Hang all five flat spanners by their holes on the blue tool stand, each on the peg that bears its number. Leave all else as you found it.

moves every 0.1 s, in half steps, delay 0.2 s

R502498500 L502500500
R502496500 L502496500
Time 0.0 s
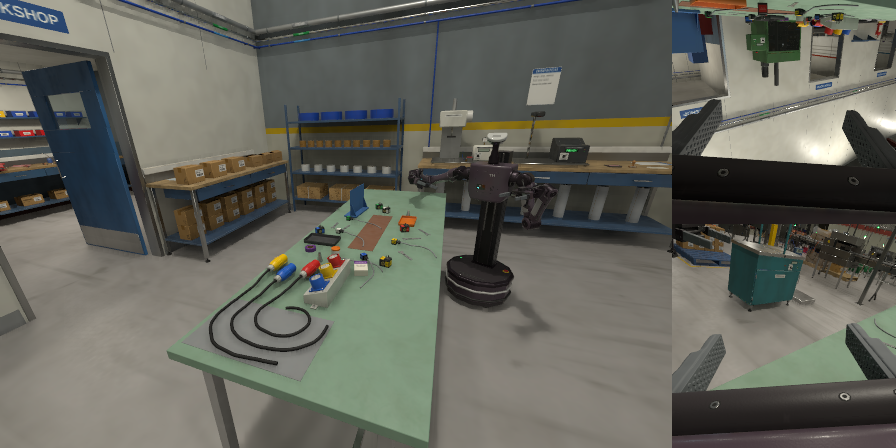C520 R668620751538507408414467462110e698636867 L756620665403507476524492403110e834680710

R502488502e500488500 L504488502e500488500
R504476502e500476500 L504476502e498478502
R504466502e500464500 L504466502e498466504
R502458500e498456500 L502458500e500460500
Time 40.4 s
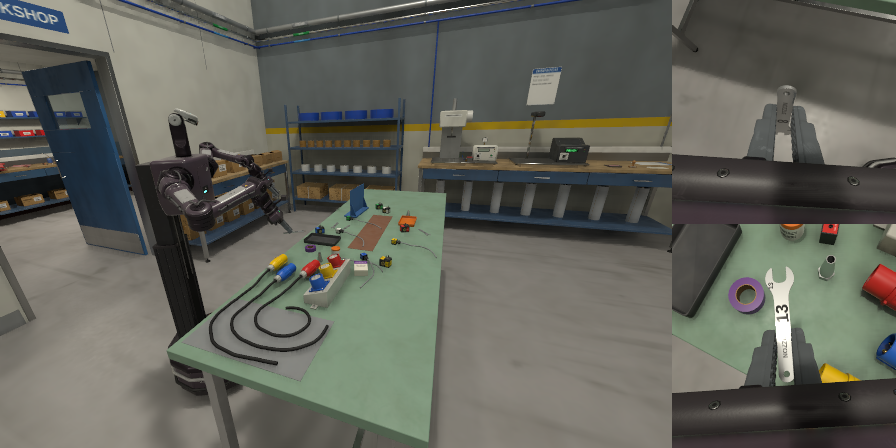C520 R443628573556582509516500401013e371581501 L402618722561579504485517402013e289540733

B533545470
B531543472
B529541474
B527538475
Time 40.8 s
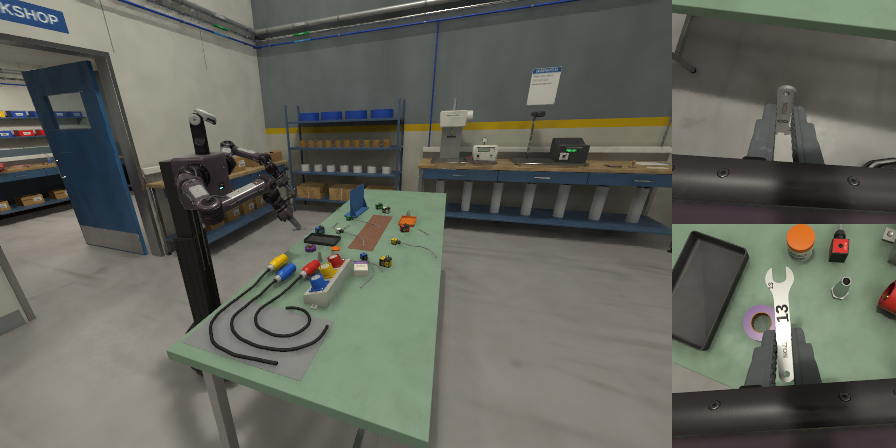C520 R453628581557582504507500400013e375581516 L426618733561579499477517404013e314540755

B525536476
B524534478
B522531480
B520528483
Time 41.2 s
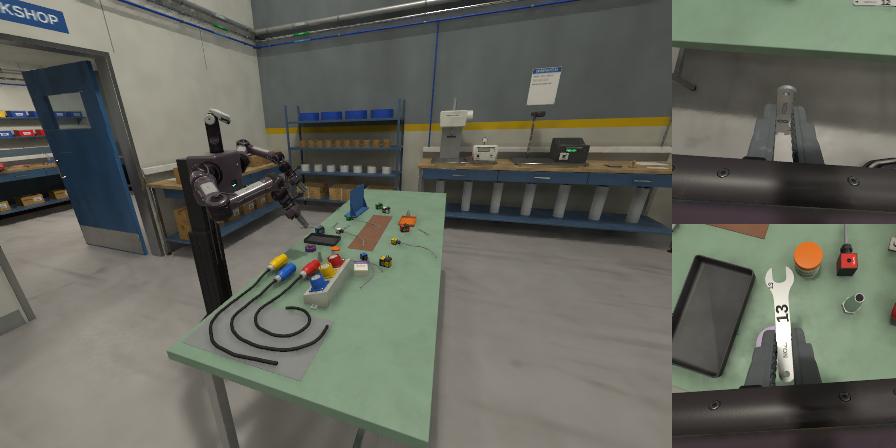C520 R462627587557582499499500400013e378580527 L447618741561579494469517406013e335540770

B517525484
B515522486
B513519488
B511516490
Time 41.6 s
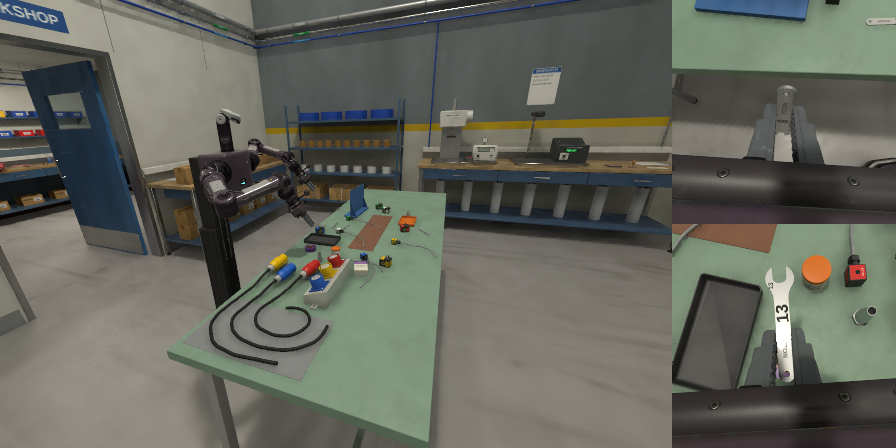C520 R468628591557582497494500400013e381580535 L460618745560579491465517408013e351540780

B509512491
B507509494
B504506496
B502503498
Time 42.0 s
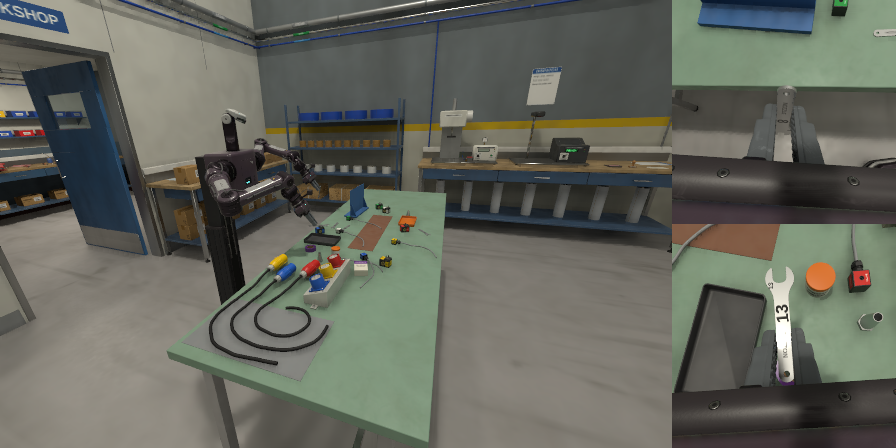C520 R470628592557582496492500400013e383580539 L466618746560579490463517409013e359540784

hold
hold
hold
hold
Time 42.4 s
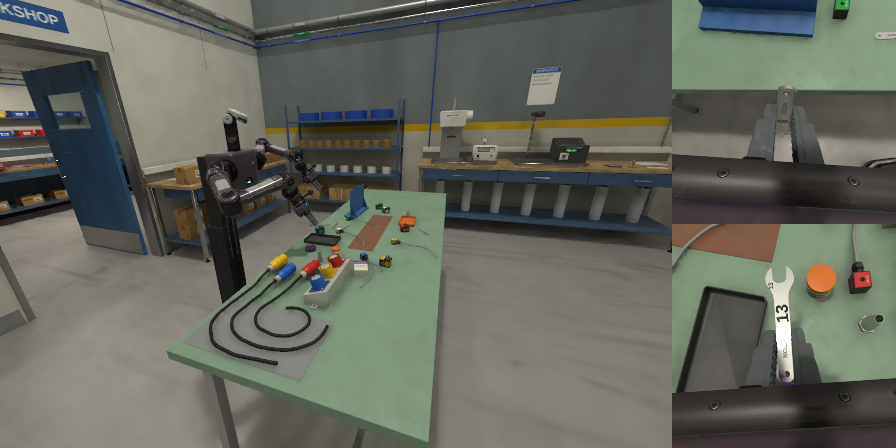C520 R470628592557582495492500400013e383580539 L466618746560579490462517409013e360540785

L516502512
L535504528498500498500
L561508543494504497500
L583510555489504493500
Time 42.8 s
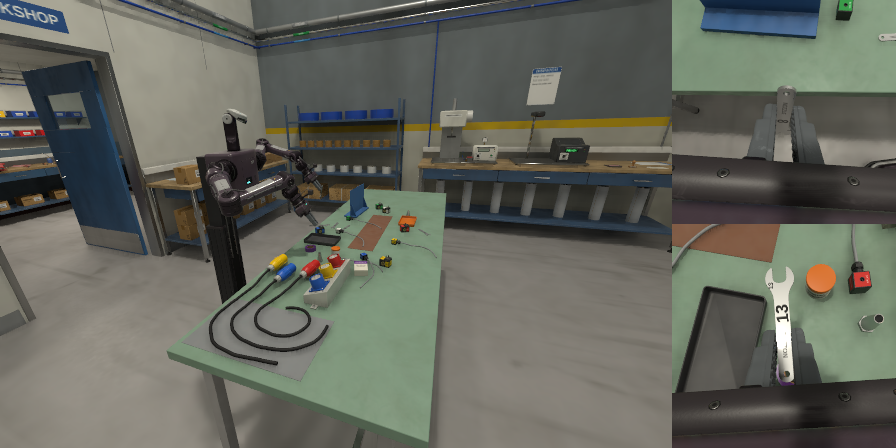C520 R471628592557582495492500400013e383581539 L471618749560579489462516409013e362541786

L597514557485504492500
L603516555485506492500
L608520544485506492500
L610522530485504492500
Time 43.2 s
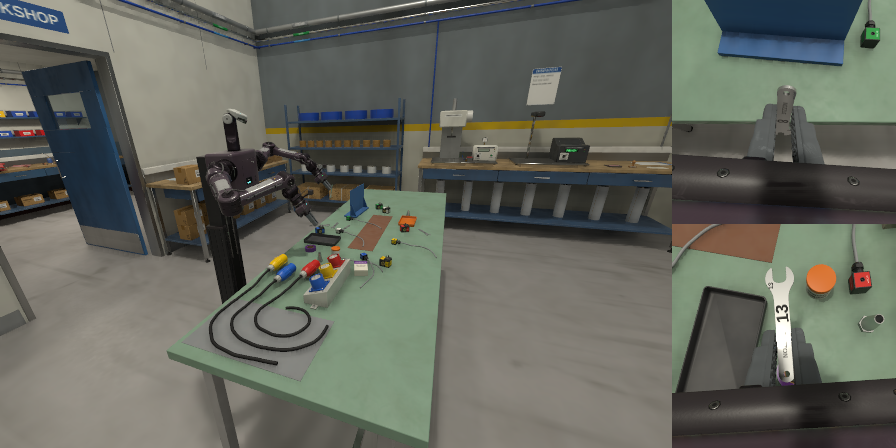C520 R471628592557582495492500400013e383581539 L491622761563574478459508409013e375550787

L610524512487504491500
L602524494489504493500
L581522485491502495500
L558518481
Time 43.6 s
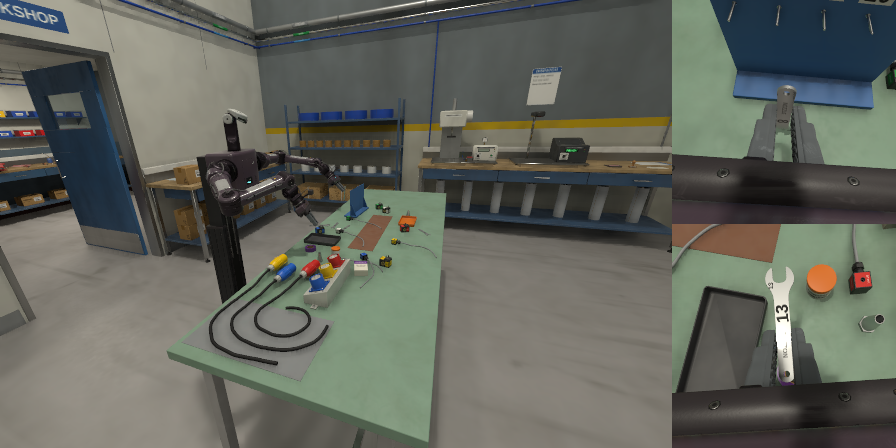C520 R471628592557582495492500400013e383580539 L516628765566568468456501410013e395567782

L536510482
L520504486
L507500493
hold
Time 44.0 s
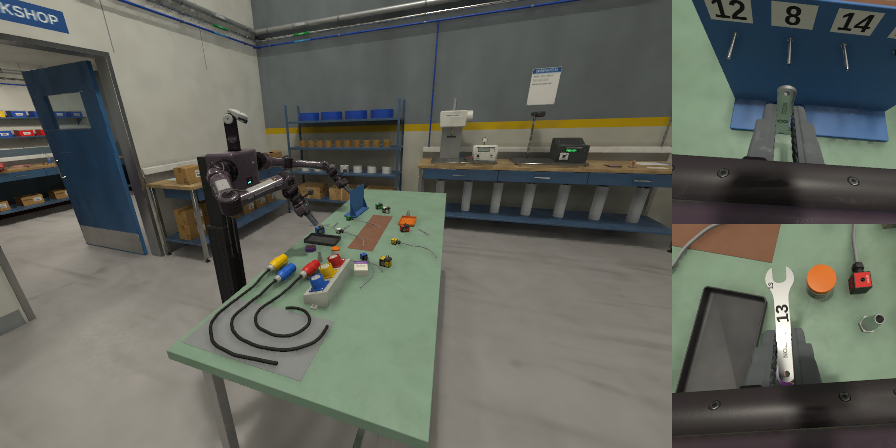C520 R471628592557582495492500400013e383580539 L526631762567567467455500410013e404573777

hold
L498496498
L500496496
L507494493
L513492488
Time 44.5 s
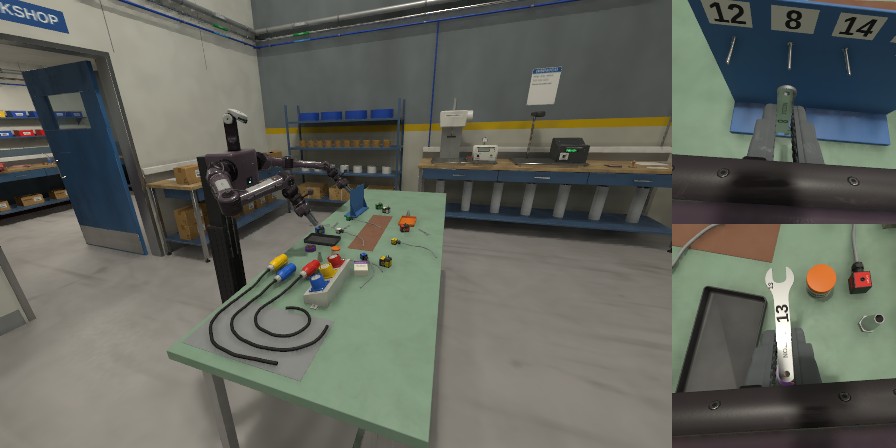C520 R471628592557582495492500400013e383580539 L526631762567567467456500410013e405573777

L515494488
L513498490
L511500491
L509500491
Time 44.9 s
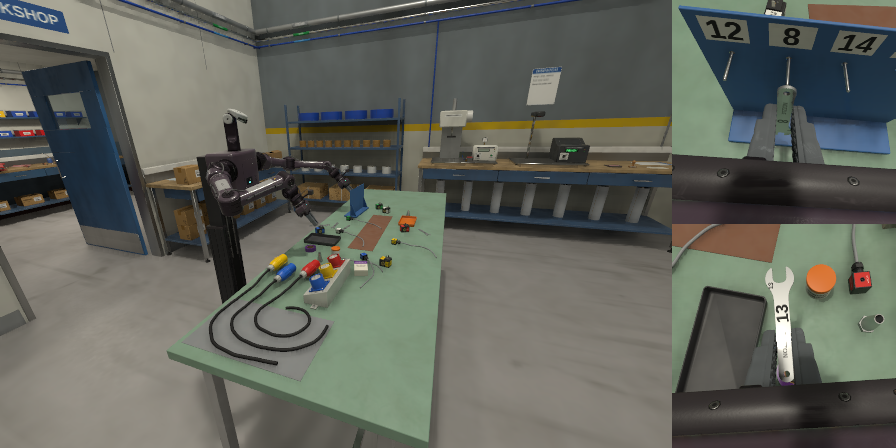C520 R471628592557582495492500400013e383580539 L530631760567567467456500410013e408574774

L511498491
L513500490
L513502490
L509500491
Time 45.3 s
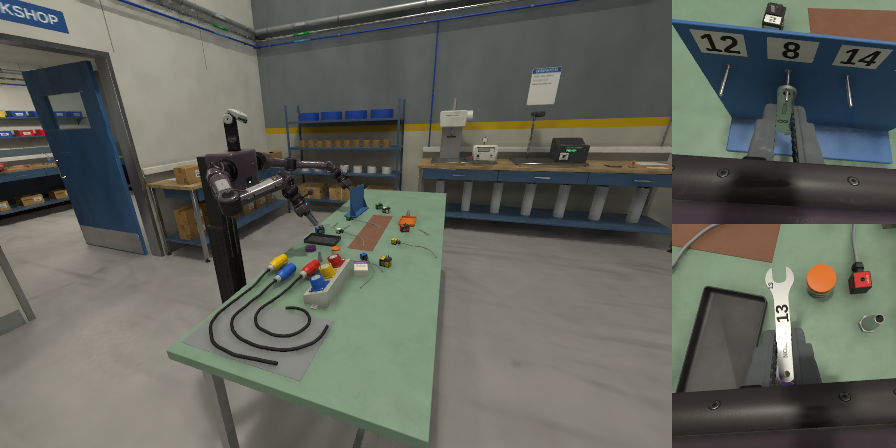C520 R471628592557582495492500400013e383580539 L534632758567567467455500410013e412575771

L503498494
hold
hold
hold
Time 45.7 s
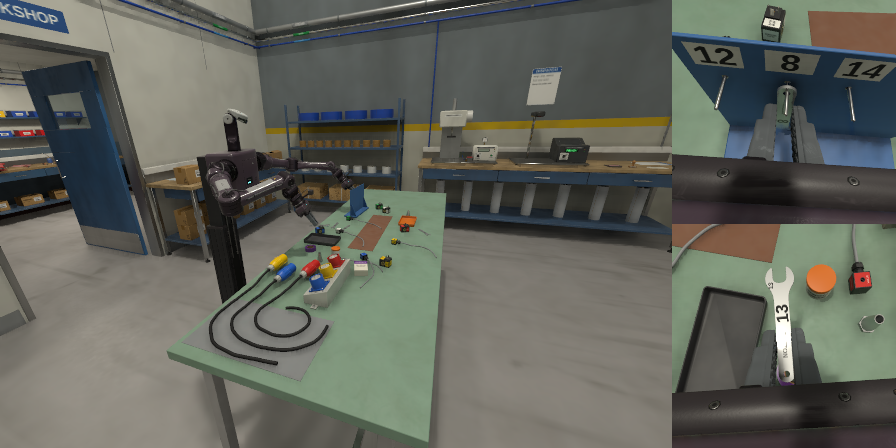C520 R471628592557582495492500400013e383580539 L535632757567567467456500410013e414575770

L496498498500500500521
hold
hold
hold
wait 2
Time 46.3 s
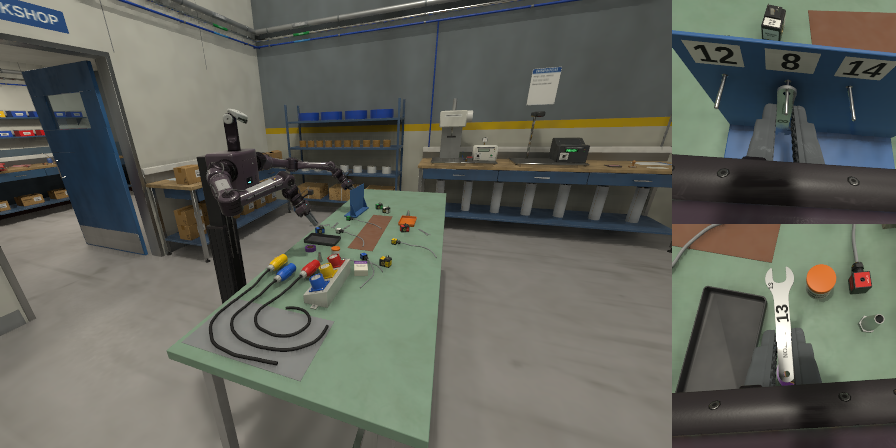C520 R471628592557582495492500400013e383580539 L535632757567567467456500410034e414575770

L496496500
L488496503
L479494506
L465492512
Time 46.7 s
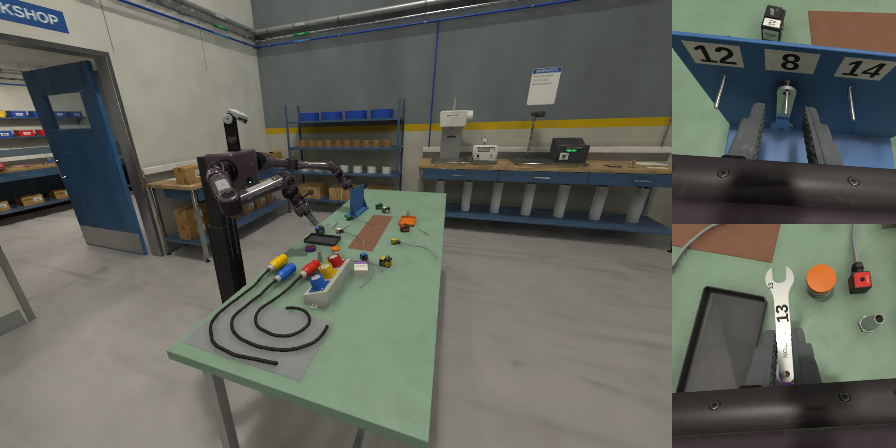C520 R471628592557582495492500400013e383580539 L534632758567567467456500410034e413575771

L453488515502504500508
L434488504512516497500
L422486487523530493500
L428488470539550487500
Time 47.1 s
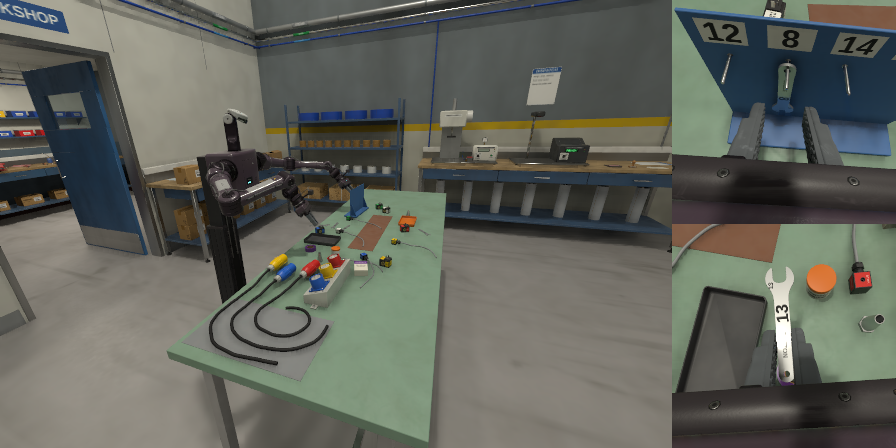C520 R471628592557582495492500400013e383580539 L527631761566567467453502412034e404572777

L443492456548568482500
L454498449550576480500
L460498450548576478500
L462500448546578479500
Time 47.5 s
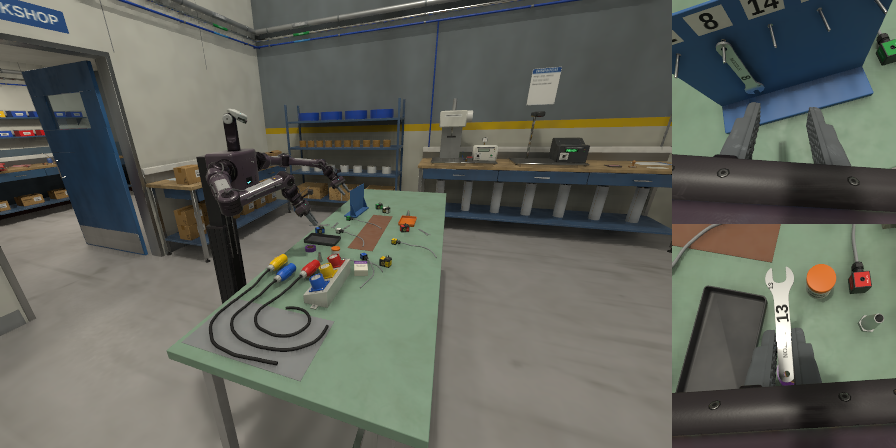C520 R471628592557582495492500400013e383580539 L512629752557572461421535450042e397567782

L462498446544580477500e513492494
L466498446541580475500
L468498445539580473500
L469504443535582472500
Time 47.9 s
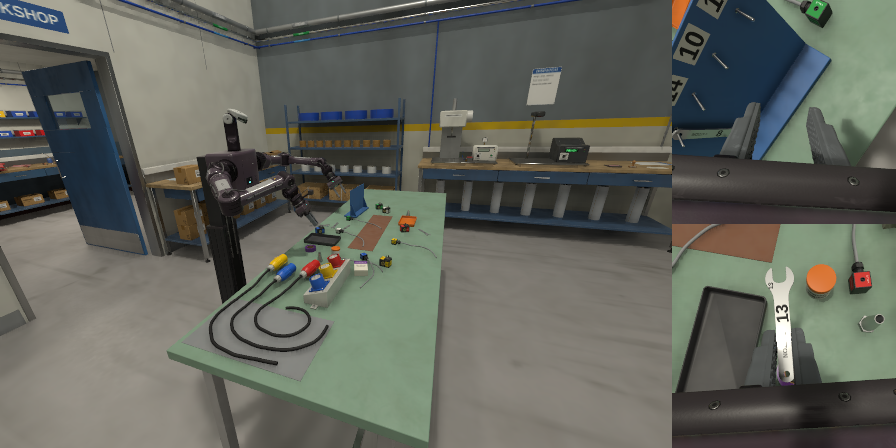C520 R471628592557582495492500400013e383580539 L505629742546577456417555507042e398565781

L474502445533584470500
L473504443531584470500
L475504440527584471500
L477504440525584469500
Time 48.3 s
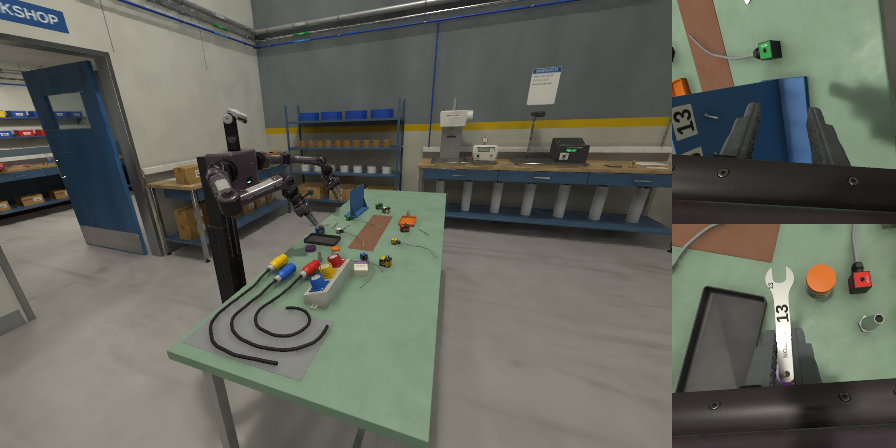C520 R471628592557582495492500400013e383580539 L498630729533581451460559571042e402566779

L479506442520586467500
L481508442516586466500
L483510444514586466500
L485510443512586464500e545496469
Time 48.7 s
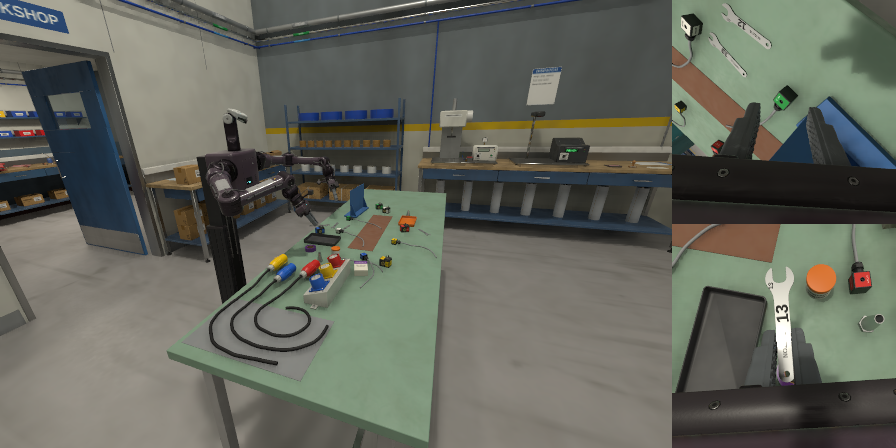C520 R471628592557582495492500400013e383580539 L494632716519583447526548584042e409567775

L487514441510586465500
L491516443506586463500
L494518444502586464500
L498526446498584464500
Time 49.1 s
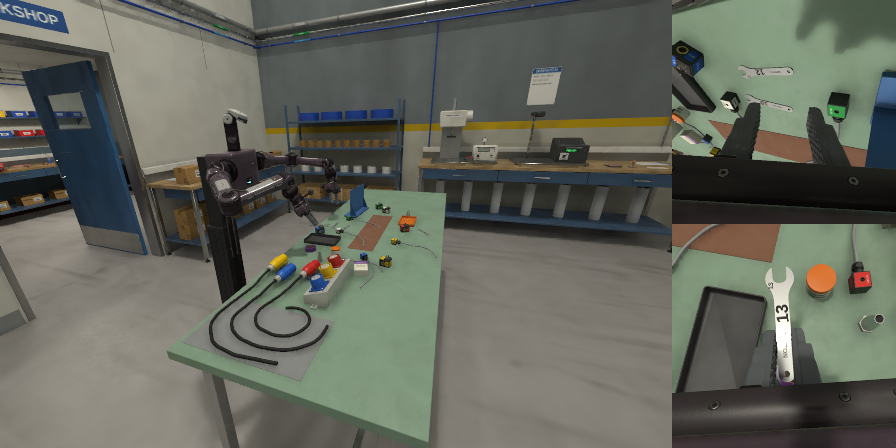C520 R471628592557582495492500400013e383580539 L492635705507583445577530556042e418566768

L500532446496580464500
L503540453497562472500
L506544463498540482500
L503540477499518490500
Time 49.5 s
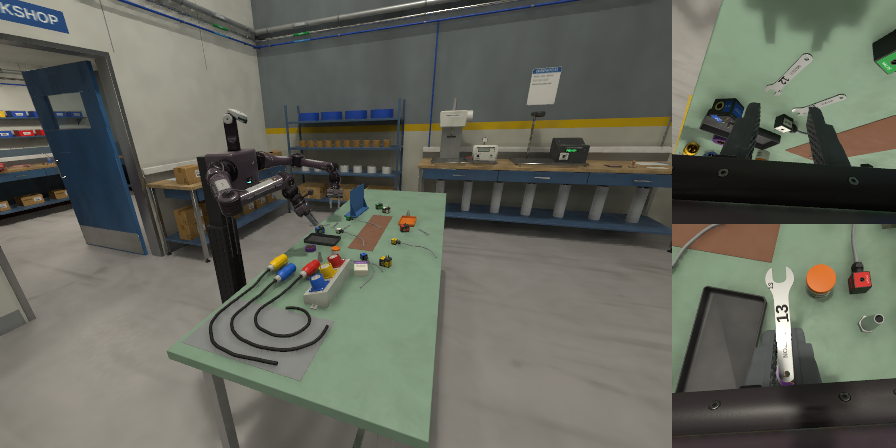C520 R471628592557582495492500400013e383580539 L493642694494582443600506499042e428567757

L499530490
L498514498
L496504500500500500500
hold
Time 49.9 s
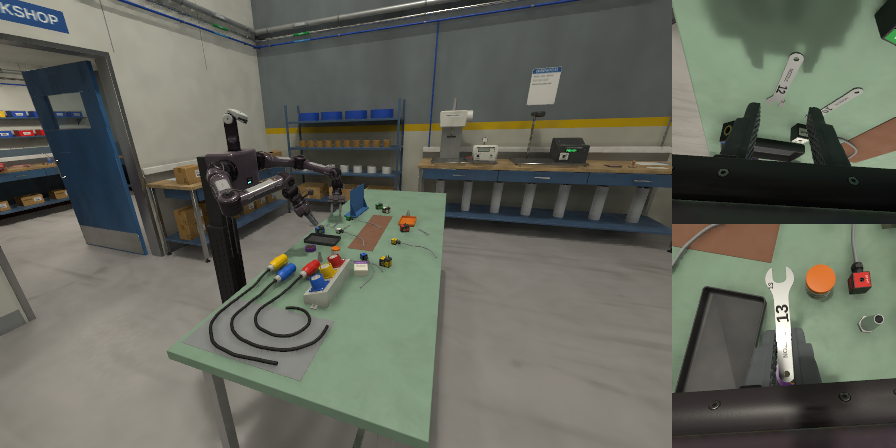C520 R471628592557582495492500400013e383580539 L494650689492582443599500487042e430570753

hold
L501510490500500500486
L502524482
L500534480500498500500
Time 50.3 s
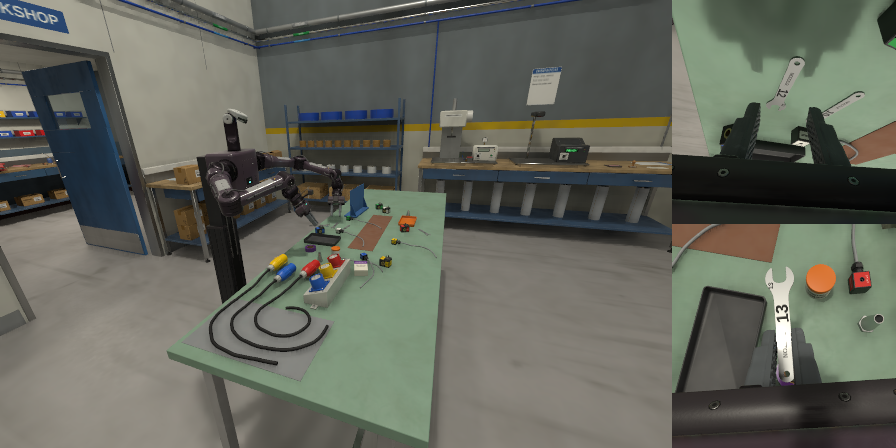C520 R471628592557582495492500400013e383580539 L494651689492582443599500486042e431570752

L498538482
L497534488
L497526492
L498518498
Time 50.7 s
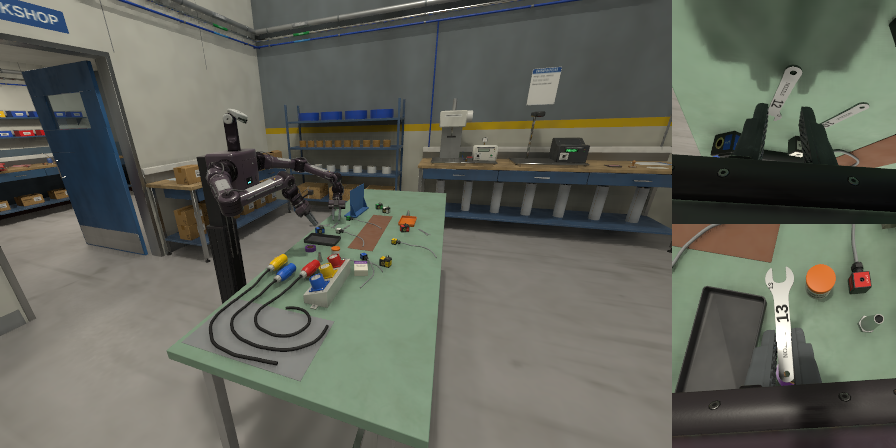C520 R471628592557582495492500400013e383580539 L494658685492582443599501487028e432574748

L498512498
hold
L496500500
L496500500500500498472
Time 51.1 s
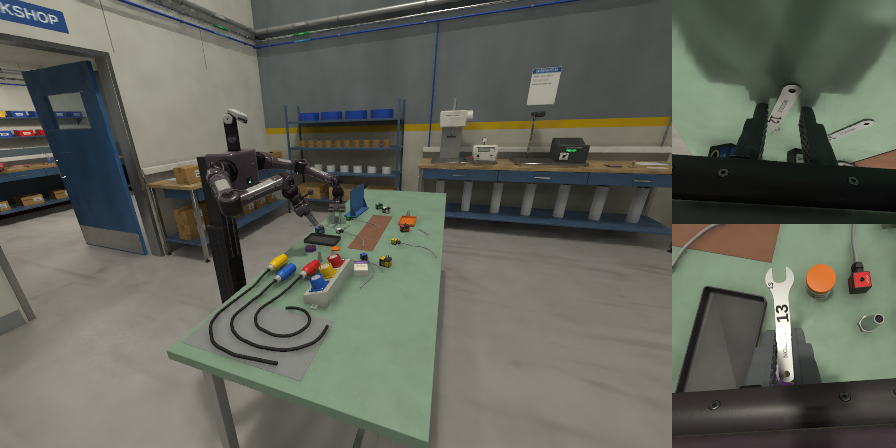C520 R471628592557582495492500400013e383580539 L495662684492582443599500487027e433575747

hold
hold
hold
hold
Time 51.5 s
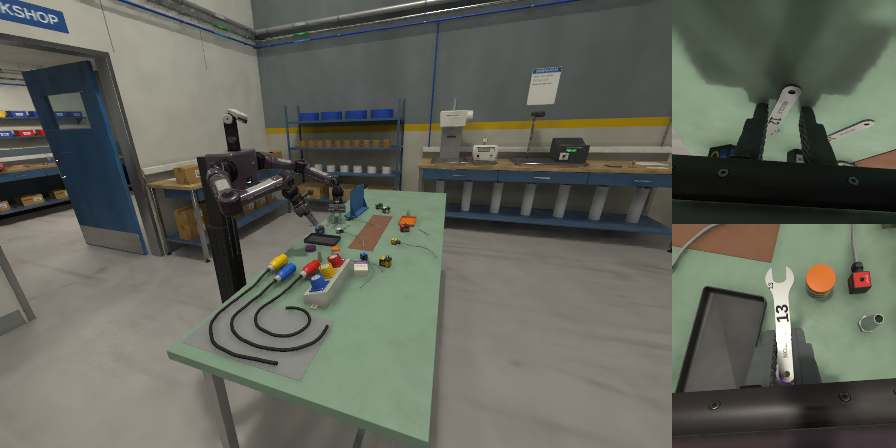C520 R471628592557582495492500400013e383580539 L495662685493582443599500487027e432575748

hold
hold
hold
hold
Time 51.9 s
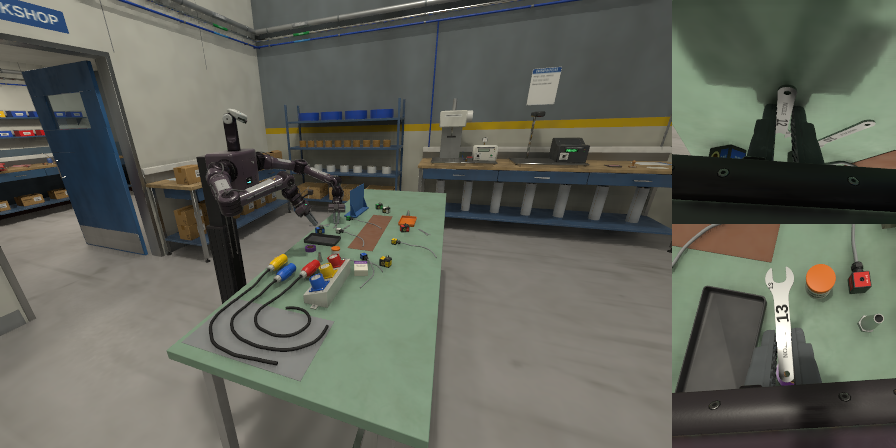C520 R471628592557582495492500400013e383580539 L494662685493582443599500487013e432575748

L498486498
L498472500
L493452511
L487438528498494504500
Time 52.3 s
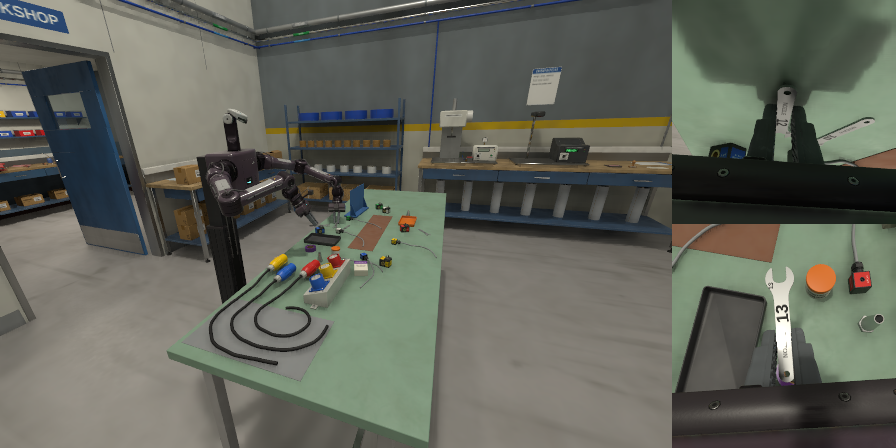C520 R471628592557582495492500400013e383580539 L495659685493582443599499487013e432574749

L480430553500472514500
L476434571503448524500
L478446573504428532500
L485460566500416536500
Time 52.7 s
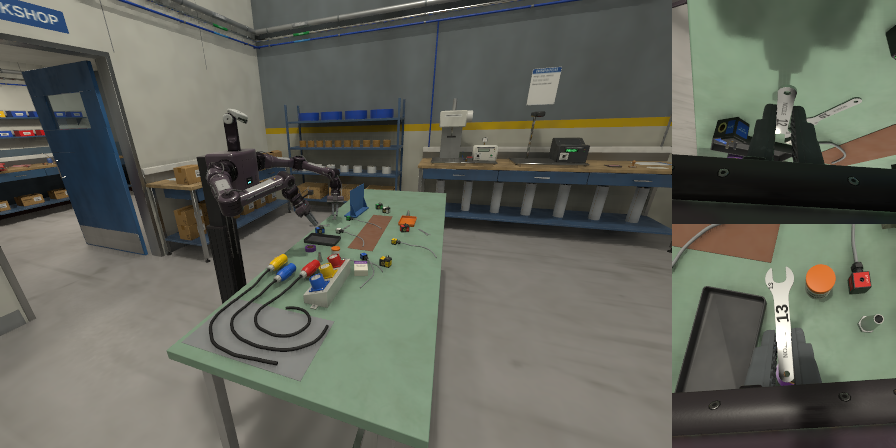C520 R471628592557582496492500400013e383580539 L491646695498582443599509509013e424569761

L491468563496412539500
L493470563494410539500
L495472565490410537500
L500474566488412536500
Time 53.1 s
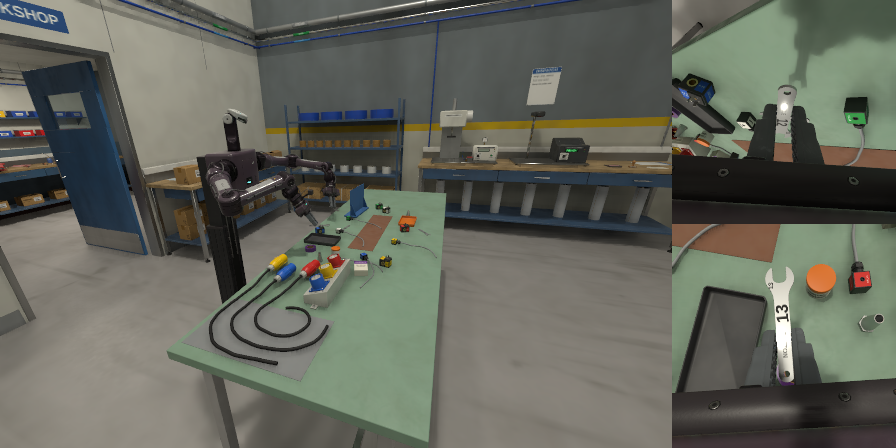C520 R471628592557582495492500400013e383580539 L489638710511582445567535565013e411568773

L502474568484412536500
L508476568480412537500
L512480567478412535500
L518480566476412533500
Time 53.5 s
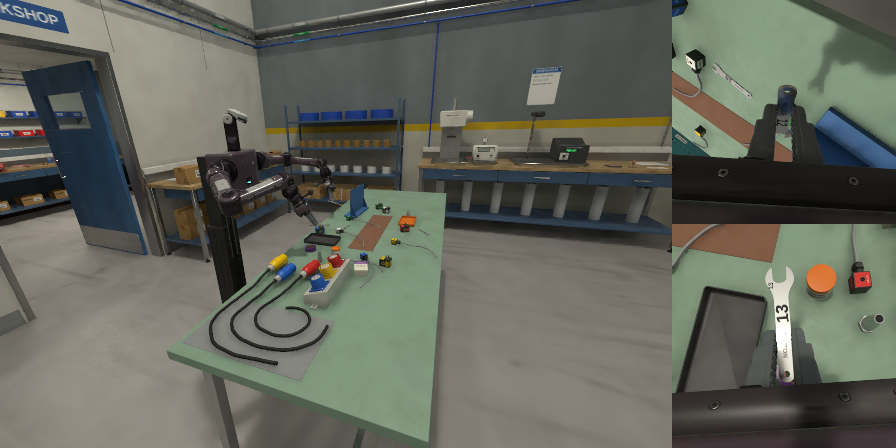C520 R471628592557582495492500400013e383580539 L490633725525581447501554584013e400566780

L522482566471412531500
L526484567467414530500
L530486565463414530500
L533488563461414529500
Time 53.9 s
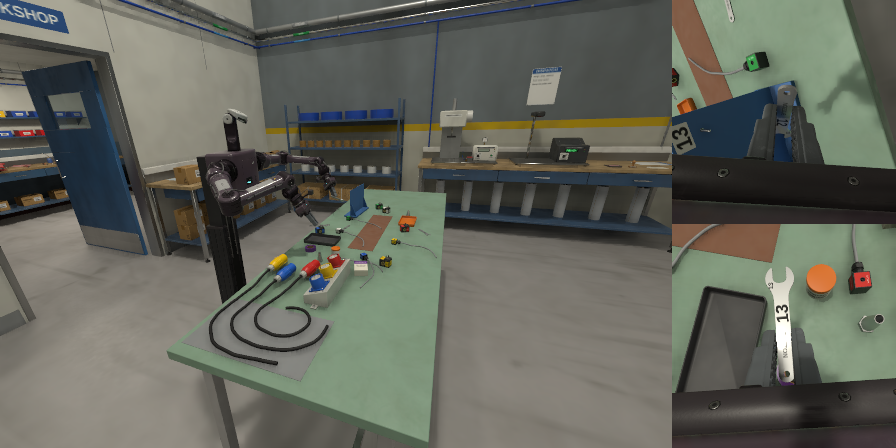C520 R471628592557582495492500400013e383580539 L495630740540578452440562551013e393564783

L535492562459416527500
L539492560455418525500
L543494557451420526500
L547498555448422524500e517508492
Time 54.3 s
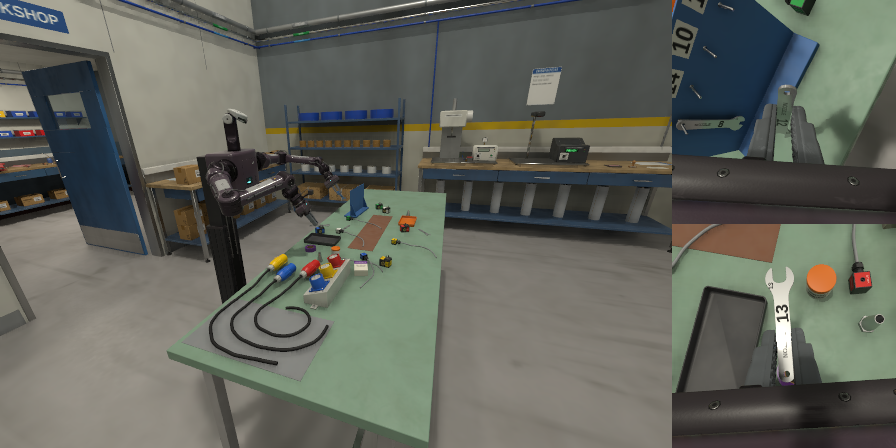C520 R471628592557582495492500400013e383580539 L504628754553573457416551483013e392563784

L550500553446422522500
L554500552446426520500
L560506549453438515500
L565510543465454510500
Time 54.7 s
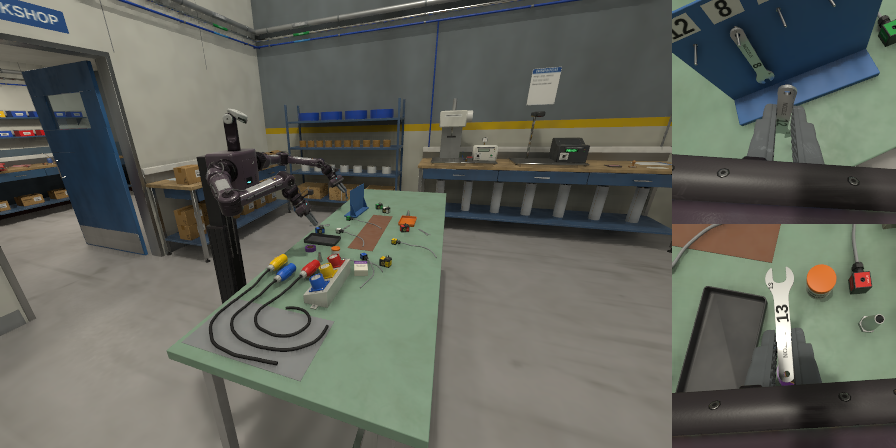C520 R471628592557582495492500400013e383580539 L517628768565567463442513420013e396566782

L558514528481474506500
L546510511
L528506499500498500500
L515502494
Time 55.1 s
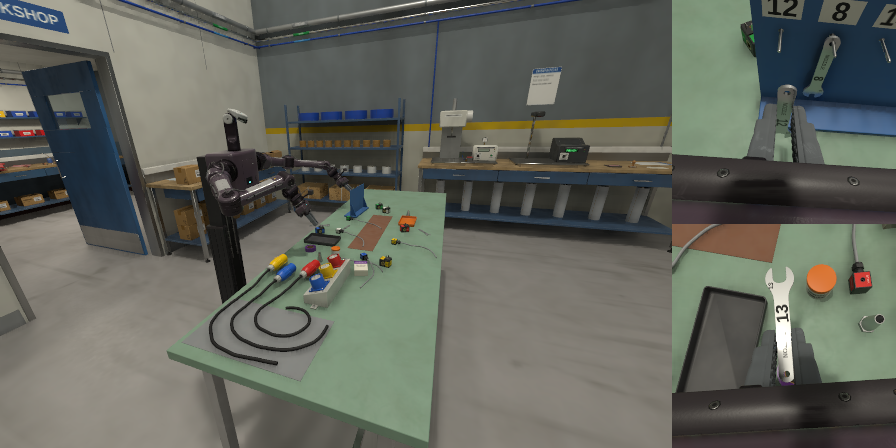C520 R471628592557582495492500400013e383580539 L529631773568565466455500411013e409572774

L506500495
hold
hold
hold
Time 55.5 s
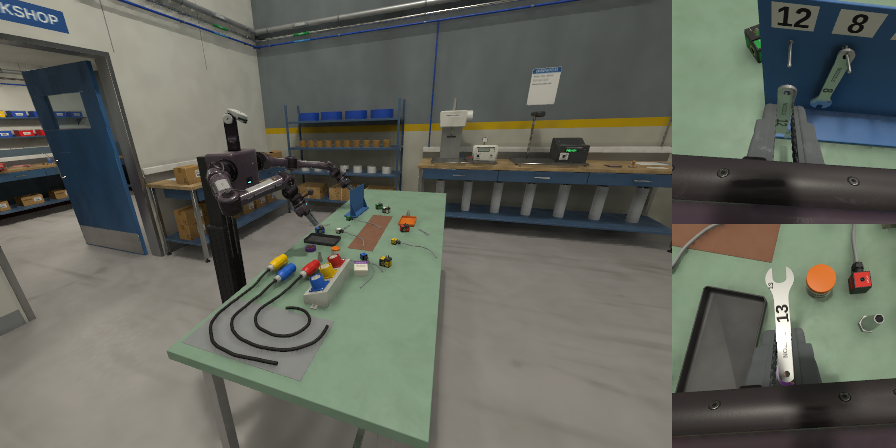C520 R471628592557582495492500400013e383580539 L531632773568565466456500410013e412572772

L501492494
L505488493
L507490491
L507494491
L507496493
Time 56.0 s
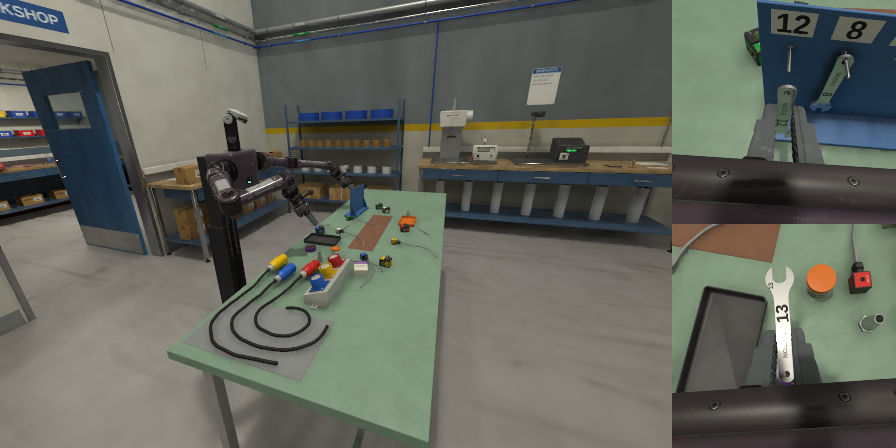C520 R471628592557582495492500400013e383580539 L533631772568565466456500410013e414572771

L509498493
L509500491
L511498489
L511500489
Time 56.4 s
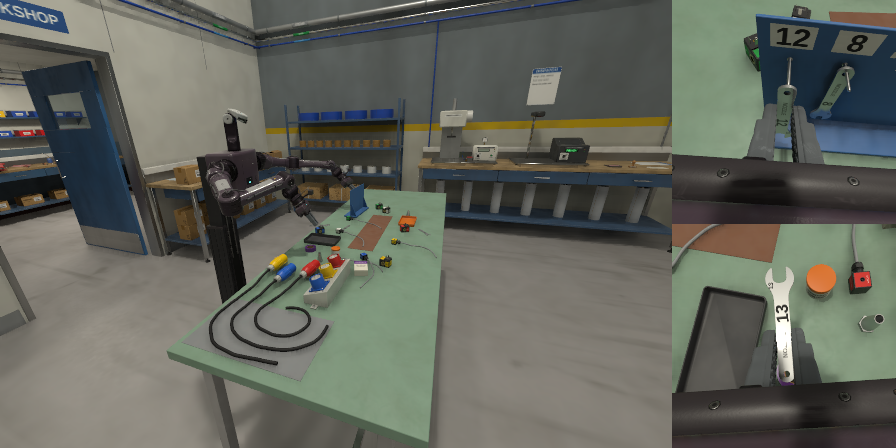C520 R471628592557582495492500400013e383580539 L536631771568565466456500410013e417572768

L513500488
L511500491
L507500491
L501498494
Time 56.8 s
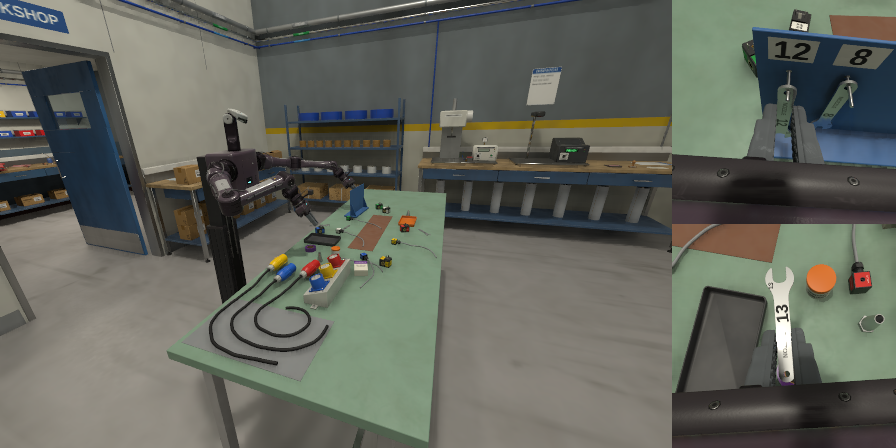C520 R471628592557582495492500400013e383580539 L539632769568565466455500410013e422572763

L498498496
hold
hold
hold
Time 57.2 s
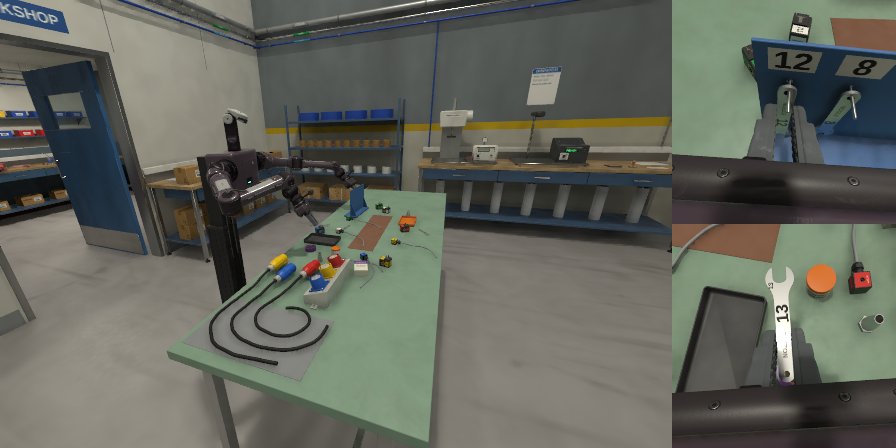C520 R471628592557582495492500400013e383580539 L540632769568565466456500410013e423572762

hold
L493498495
hold
L494496497
hold
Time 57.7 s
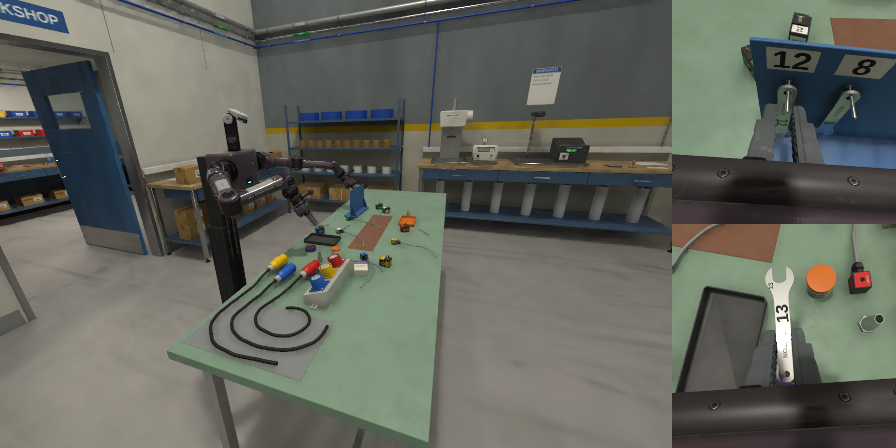C520 R471628592557582495492500400013e383580539 L540632768568565466456500410013e423572762

L494496497
hold
L494496497500500500521
hold
hold
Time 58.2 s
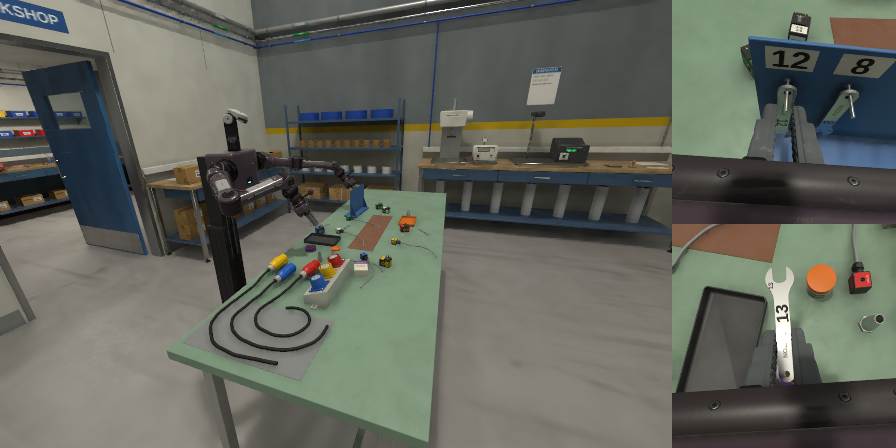C520 R471628592557582495492500400013e383580539 L540632768568565466456500410013e423572762

hold
hold
hold
hold
hold
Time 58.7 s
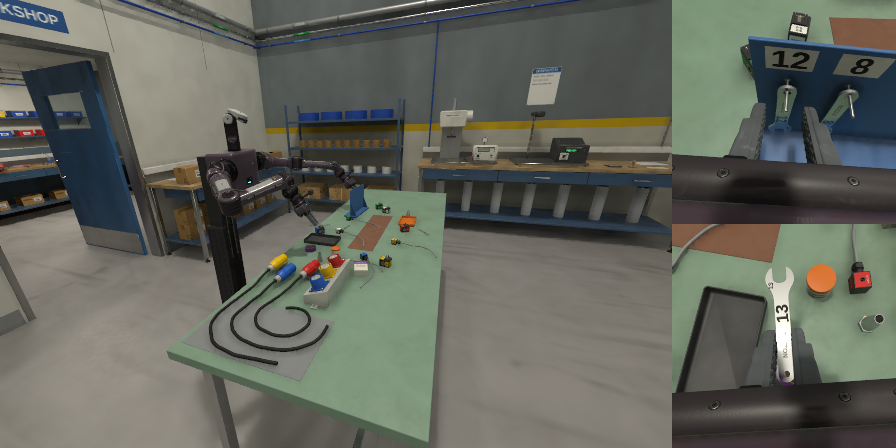C520 R471628592557582495492500400013e383580539 L540632768568565466456500410034e423572762

L492496499
L484496504
L473494507
L461492513
